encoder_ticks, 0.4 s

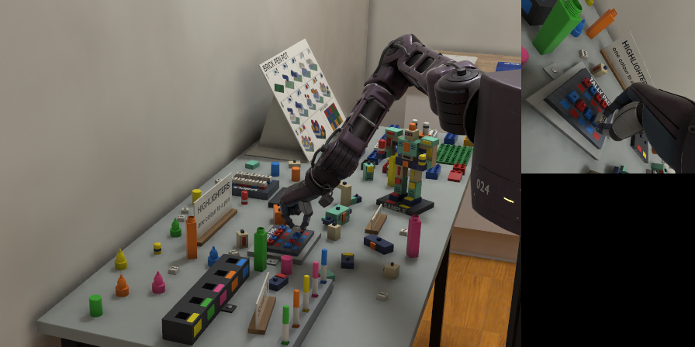R joints 75 109 -122 127 16 -63 92, 220 -493 826, -20 -20 -96, 71 -70 0, 4, tips 12 27 105, 13 51 106, 6 37 54, -8 36 48, -18 34 44. Torso joints 657. Base. Camera 915 907 1519, -37 -86 -35, -92 40 1
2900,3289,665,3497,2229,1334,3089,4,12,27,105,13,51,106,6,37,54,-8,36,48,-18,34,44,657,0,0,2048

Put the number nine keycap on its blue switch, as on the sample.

2900,3281,654,3490,2220,1336,3103,0,13,35,102,14,44,103,6,37,54,-9,35,48,-18,35,44,657,0,0,2048
